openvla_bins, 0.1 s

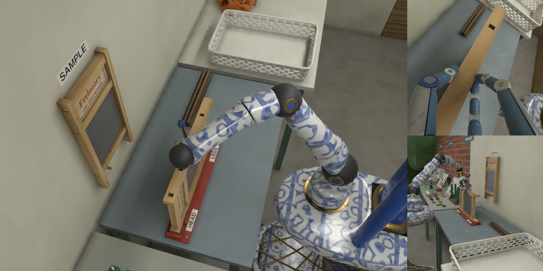R -27 39 1247, 13 -7 99, 97 21 -11, 24, tips 0 -43 151, 8 3 147, -7 3 147. Base. Camera 1291, -1 -60 -80

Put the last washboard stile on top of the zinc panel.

128 129 128 128 127 129 16 128 128 128 128 128 128 128 128 128 128 128 128
